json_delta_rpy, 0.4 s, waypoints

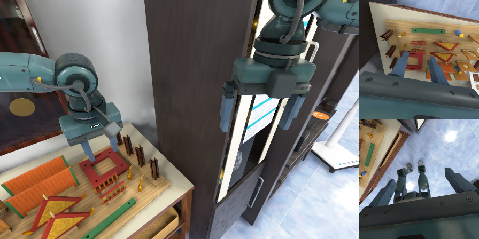R 382 -167 454, 0 0 -100, 0 -100 0, 110. L 440 173 339, 11 7 -99, -55 84 0, 46. Base. Head -3 34. Camera 118 -6 650, 82 -4 -57, -5 -100 0

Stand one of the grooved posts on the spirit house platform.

{"right": {"position": {"x": 0.0, "y": 0.8, "z": 0.3}, "rotation": {"roll": -0.1, "pitch": 0.0, "yaw": 0.0}}, "left": {"position": {"x": 0.0, "y": 0.7, "z": 0.0}, "rotation": {"roll": -0.1, "pitch": -0.1, "yaw": 0.0}}, "base": {"forward": 13.5, "left": 31.4, "turn_left": -8.5}}
